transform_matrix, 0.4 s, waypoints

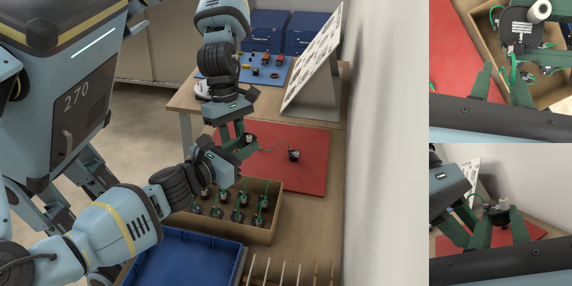R 503 -21 184, 51 86 0, 86 -51 2, 25. L 466 13 141, 24 -20 -95, -63 -78 0, 26. Base. Camera 644 -654 667, -26 76 -60, 95 30 -4
right matrix: -0.017 0.858 0.514 0.503 0.011 -0.514 0.858 -0.021 1.000 0.021 -0.001 0.184; gripper: 0.025
left matrix: 0.737 -0.631 0.242 0.466 -0.599 -0.776 -0.198 0.013 0.313 0.001 -0.950 0.141; gripper: 0.026
base: 0.000 0.000 0.000

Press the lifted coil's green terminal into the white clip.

right gripper: 0.000
left matrix: 0.737 -0.631 0.243 0.466 -0.599 -0.776 -0.198 0.013 0.313 0.001 -0.950 0.141; gripper: 0.000
